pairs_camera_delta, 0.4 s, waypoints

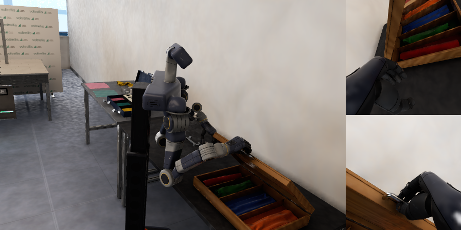R 343 175 1357, 62 51 59, 62 -79 4, 3, tips 15 38 125, 21 56 126, 4 55 125, -13 56 122, -27 59 109. L 219 180 1760, -9 93 35, -82 -27 51, 44, tips 15 -17 125, 21 -76 125, 4 -76 125, -12 -77 122, -28 -79 109. Base. Camera 1799, 8 -93 -35

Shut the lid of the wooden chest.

R: position x=-25 y=+30 z=-2 rotation rx=+0.0 ry=-0.3 rz=+0.4 grip=-3 thumb thumb_x=+0 thumb_y=+4 thumb_z=-1 index index_x=+0 index_y=+0 index_z=+0 middle middle_x=+0 middle_y=-1 middle_z=+1 ring ring_x=+0 ring_y=-1 ring_z=+0 little little_x=+0 little_y=-1 little_z=-1 | L: position x=+0 y=+0 z=+0 grip=-1 thumb thumb_x=+0 thumb_y=+1 thumb_z=+0 little little_x=+0 little_y=+0 little_z=+0 | base forward=+0 left=+0 turn_left=+0.0
